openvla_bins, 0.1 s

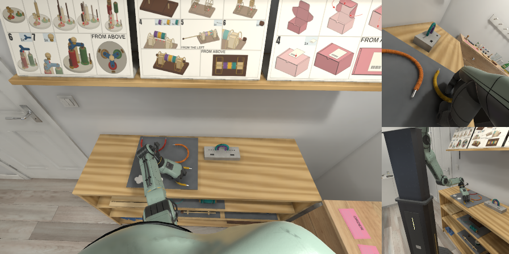R -92 283 1001, 0 66 75, 98 16 -15, 12, tips 23 34 129, 24 79 130, 7 52 89, -13 48 80. Base. Head -40 49. Camera 954, 0 -65 -76

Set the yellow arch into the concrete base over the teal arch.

128 129 129 129 128 128 28 128 128 128 128 128 128 128 128 128 128 128 128 128 128 128 128 128
